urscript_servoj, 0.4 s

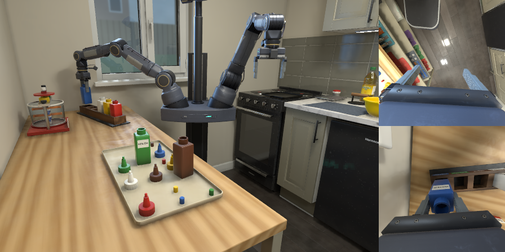R joints 97 37 -20 45 19 81 -68, -77 -771 166, 0 0 -100, 68 73 0, 52. L joints 0 10 -1 86 -20 84 1, 430 308 306, 0 0 -100, 0 100 0, 110. Torso joints 581. Base. Camera 1509 -52 395, -96 0 -29, 0 100 0
servoj([1.7016, 0.6410, -0.3410, 0.7825, 0.3332, 1.4181, -1.1941]) # right
rq_move(135) # right
servoj([0.0060, 0.1785, -0.0125, 1.5073, -0.3502, 1.4575, 0.0222]) # left
rq_move(0) # left
set_torso([0.581])
set_base([0.000, 0.000, 0.0000])

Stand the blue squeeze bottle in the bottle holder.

servoj([1.7009, 0.6527, -0.3393, 0.7839, 0.3345, 1.4047, -1.1942]) # right
rq_move(147) # right
